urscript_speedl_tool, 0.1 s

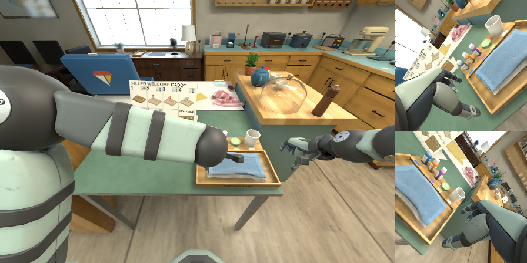R 319 385 284, 1 100 1, -2 -1 100, 46, tips 12 -1 105, 12 80 105, 5 36 62, -8 34 55. L 30 392 291, 0 100 -1, 0 -1 -100, 47, tips 13 1 104, 13 -80 105, 6 -36 62, -8 -34 56. Base. Head 0 42. Camera 1374, 0 67 74, 100 0 0

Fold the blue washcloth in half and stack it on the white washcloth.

speedl(in_tool([-0.005, 0.000, -0.007, 0.00, 0.00, 0.00]), a=5) # right
rq_move(105) # right
set_thumb([0.000, 0.000, 0.000]) # right
set_index([0.000, 0.000, 0.000]) # right
set_middle([0.000, 0.000, 0.000]) # right
set_ring([0.000, 0.000, 0.000]) # right
speedl(in_tool([-0.005, -0.001, -0.006, 0.00, 0.00, 0.00]), a=5) # left
rq_move(106) # left
set_thumb([0.000, 0.000, 0.000]) # left
set_index([0.000, 0.000, 0.000]) # left
set_middle([0.000, 0.000, 0.000]) # left
set_ring([0.000, 0.000, 0.000]) # left
set_base([0.000, 0.000, 0.00])
set_head([0.00, 0.00])
